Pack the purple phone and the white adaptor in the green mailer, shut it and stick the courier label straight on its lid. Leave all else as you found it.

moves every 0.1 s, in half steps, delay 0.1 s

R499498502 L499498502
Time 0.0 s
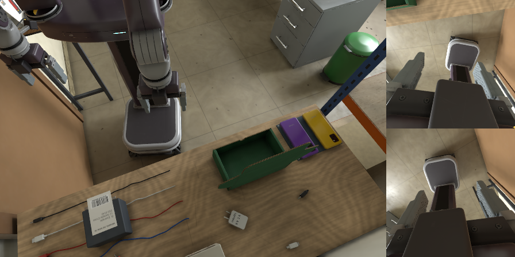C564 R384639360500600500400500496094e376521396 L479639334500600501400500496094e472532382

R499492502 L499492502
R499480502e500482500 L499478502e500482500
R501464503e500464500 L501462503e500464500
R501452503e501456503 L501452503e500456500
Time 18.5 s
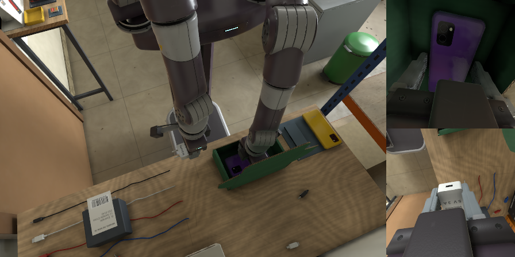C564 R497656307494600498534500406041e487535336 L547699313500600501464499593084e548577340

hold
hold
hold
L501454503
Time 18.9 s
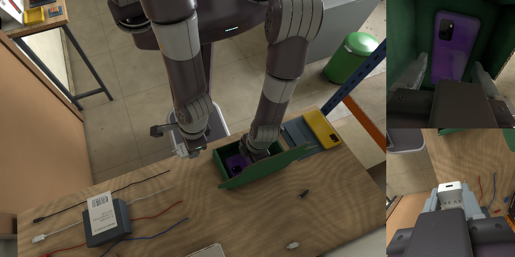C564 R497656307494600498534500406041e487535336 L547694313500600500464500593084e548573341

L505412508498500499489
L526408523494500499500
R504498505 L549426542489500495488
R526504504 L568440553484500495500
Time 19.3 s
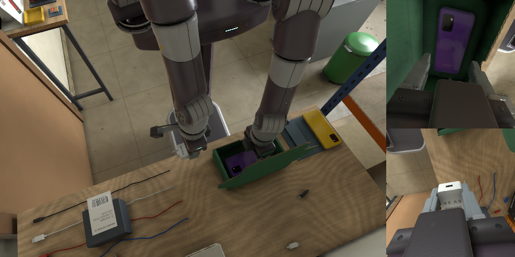C564 R497656307494600498534500406041e487535336 L549681315501600498464502593073e549559344

R552510503 L573448556484500495488
R576514506 L574450559484500495500
R585516507498500499500 L569454556487500494500
R557510507 L542472539491500495500
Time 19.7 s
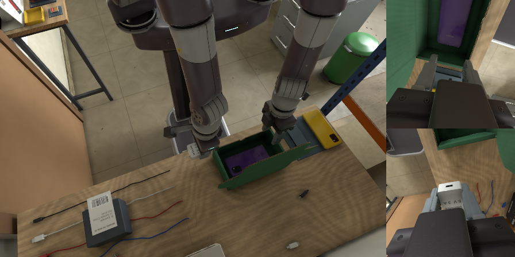C564 R507658308493600498534501406041e494538336 L564669326504599485465515592049e559546357

L516490517
Le500502507
R497498498 L498498499501500498491
R524504503 L516486508494500499500
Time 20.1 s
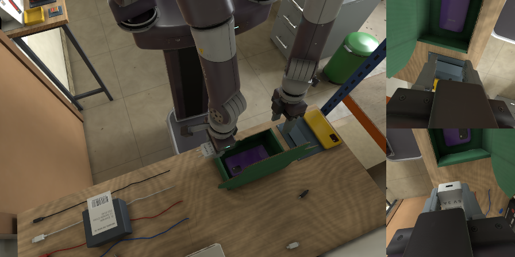C564 R514660309494600497534500406041e498541337 L570666331506598481465520592049e561544366

R566512507 L547468519486500496500
R586516508 L556466520481500493500
R582514508 L541474509477500491500
R574514505e524520503 L529480499477500488500e488520570
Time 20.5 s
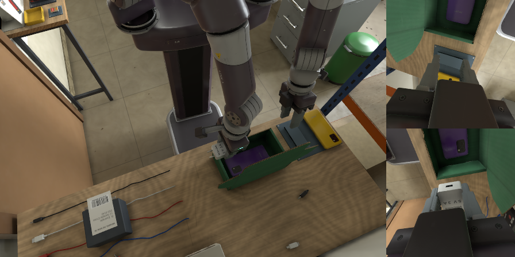C564 R525662310493600498534500406041e505546339 L577661334509596473466529590040e563542377

R577518505 L529480492476500485500e497508540
R587526504 L539476486472498481500e505500519
R572548504 L546476486469498478500e509498508
R545574504 L543476487469498481500
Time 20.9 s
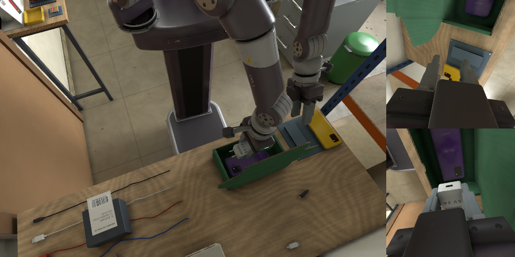C564 R543667311493600498534501406041e515555341 L584657332518588455470548582040e562544387

R521584501 L539474486469498481500e514504497
R504578500 L534474483469498478500
R497572501 L529476480469498478500e515516483
R497566501e499536497 L525478478471498482500e518522478
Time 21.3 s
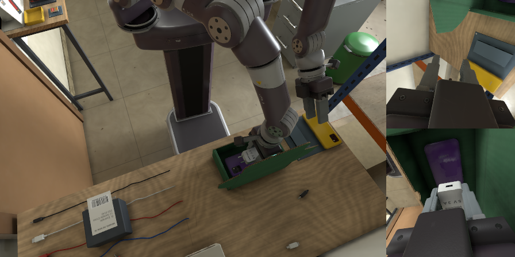C564 R550684312493600498534501406041e519572341 L594652328530572437477569568040e565545387

R498552499498500499500 L517486480481500493500e516512482
R497538501 L509494485497502505500e516498486
R497522501 L503498488508504517500e520482486
R496512502e497510498 L497500489515508526500e528472484
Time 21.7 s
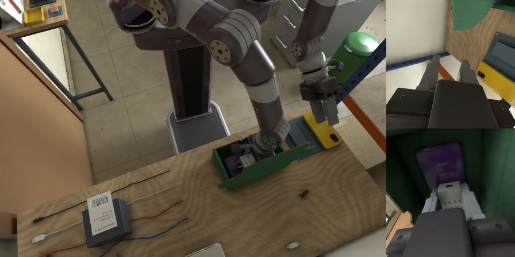C564 R550696311493600498534500406041e521583340 L598649324534562429481578559040e569547383

R497506501e501508498 L494502491517510529500e531474484
R497502501500500500515 L494502491517510529500
L493500489518510528500
L493502489520510529500
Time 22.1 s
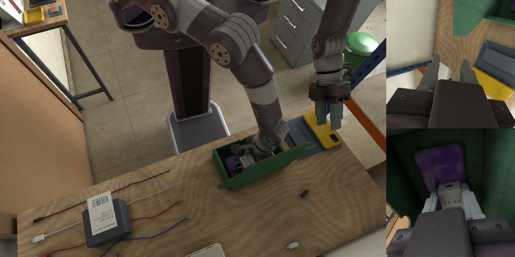C564 R549697312493600497534500406053e521584340 L598650321516574435470566569040e575542380

R499476502 L490502489519510530500
R499448502 L490502489517510529500
R496420502 L488502488517510529500
R489402503500500500496 L487502487517510529500
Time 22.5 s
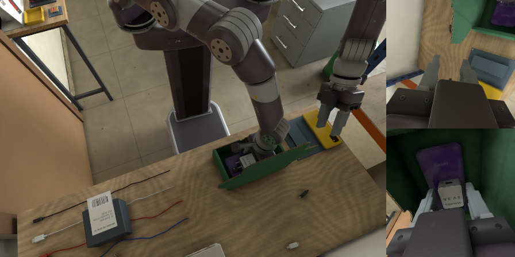C564 R550693311494600497534500406056e521579340 L597651318494584446463549579040e584538372

R464410501496500495500 L487500487517508529500
R434428500492500490495 L488500488517508529500
R413444501488500488500 L488498488517510529500
R404454500487500487496 L488498488517510529500
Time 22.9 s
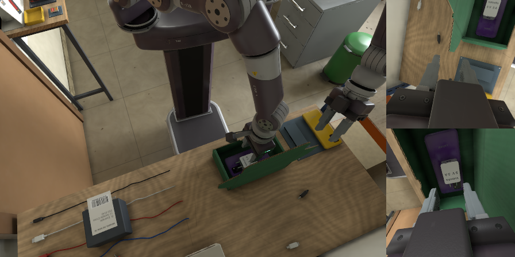C564 R543675311498600494534495406047e516557339 L595651315472586458459529587040e591539365

R400460500487500487500 L490498489518510528500
R402462499488500488500 L490498489518510528500
R432474503492498490500 L491498495512506519500
R470490507
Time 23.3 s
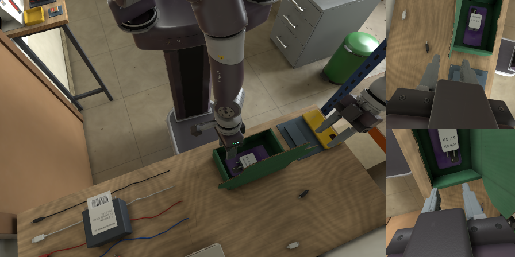C564 R523666310509598484533482407043e502543338 L593651312451582472462508592040e596547361

Re479514527 Le502502497
Re478518531 L500500500500500500500e502500497
hold
Re483516525 Le502502497
